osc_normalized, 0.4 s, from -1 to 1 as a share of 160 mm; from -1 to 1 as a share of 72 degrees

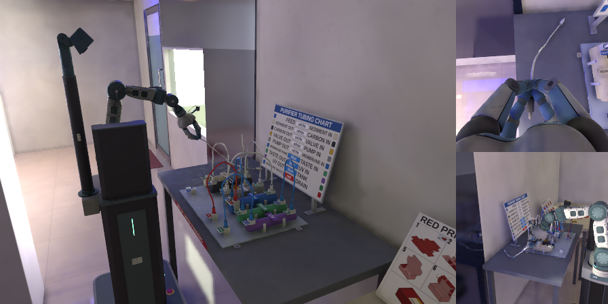R 192 -456 203, -3 -52 -85, -67 64 -37, 1, tips 0 -8 159, 10 0 160, 0 12 157, -12 0 157. Base. Camera -1597 119 728, 87 -37 -32, -40 -92 -2

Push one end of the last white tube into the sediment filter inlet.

[-0.059, 0.129, 0.137, 0.021, -0.001, -0.013, 1.00, 0.000, 0.016, -0.010, -0.025, 0.000, -0.022, 0.000, -0.022, -0.019, 0.025, 0.000, -0.019, 0.000, 0.000, 0.000]
